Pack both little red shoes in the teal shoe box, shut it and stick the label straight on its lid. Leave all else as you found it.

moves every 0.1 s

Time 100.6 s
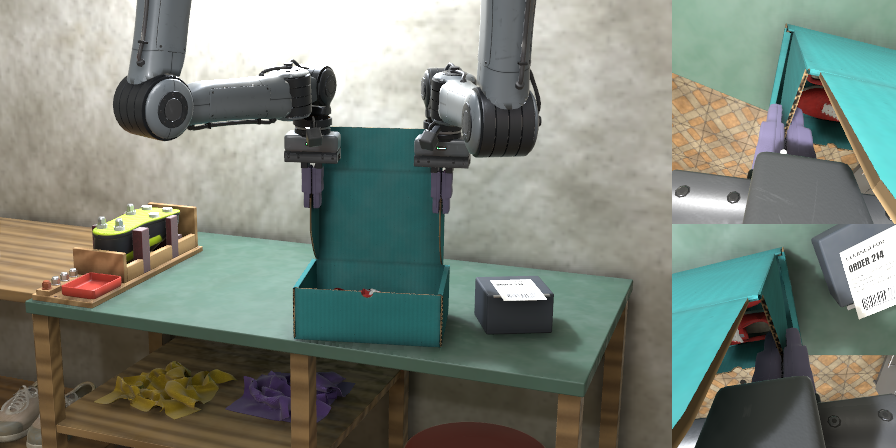C514 R543619714500600501597500478006e555564624 L487619723500600501599501490006e428563655

R496509487514503498500 L500509487514498497500
R496513482517500497500 L498512482517501497500
R496514484517500497500 L500513483517501497500
R497514487517500498500 L500514486517500496500e461483547
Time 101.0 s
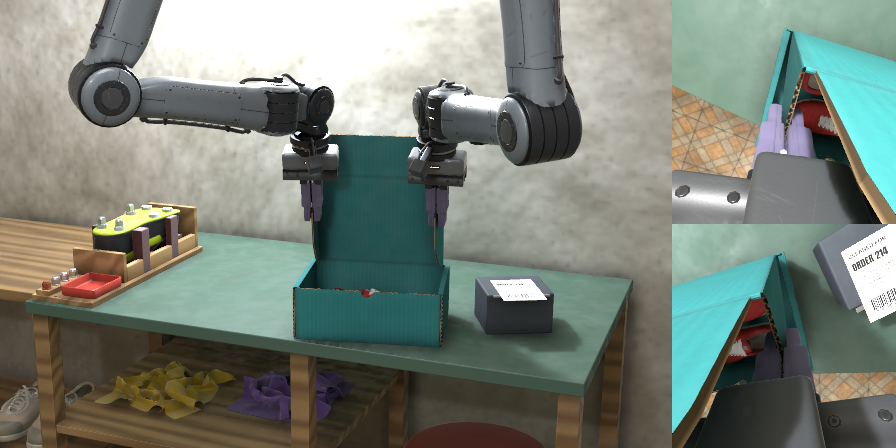C514 R542624708505597525597502474006e568563609 L487624717503597525600499492006e406557664

R497515487516499498500 L498516486516500496500e482489541
R498517487516499497500 L497518486516501497500
R498518489517499497500 L497518489516500498500
R498518489517499497500 L498518491517500498500
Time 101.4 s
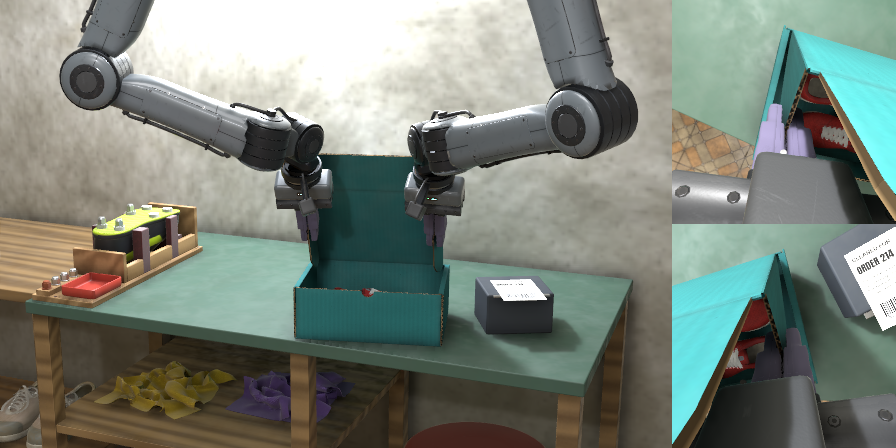C514 R541630703508588546597504475006e582559603 L486630712508588546599496491006e404555677

R499518490517500497500 L499519491517500498500
R499519491518500497500 L499519492517500498500
R498518493517500497500 L500518493517500497500
R498511495510499498500 L501511495511501498500
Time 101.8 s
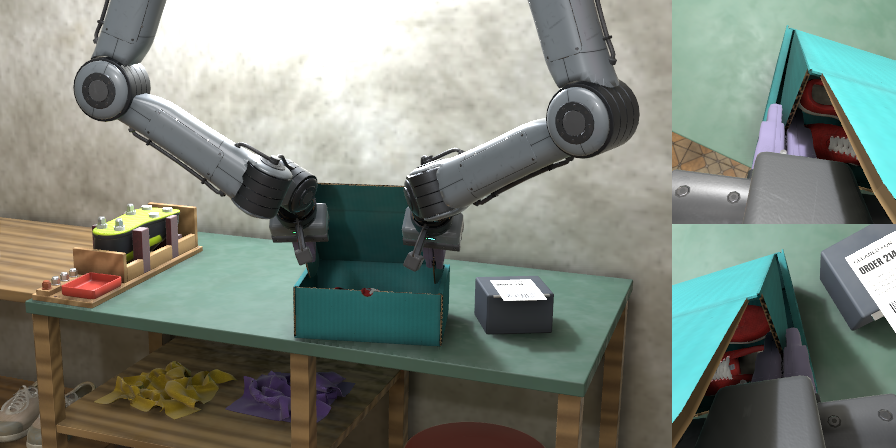C514 R541638699512572568597506477006e580559600 L485638708511572568599494490006e411559670

hold
R500500501500500500500
hold
R499501500500500500522 L501501500500500500522
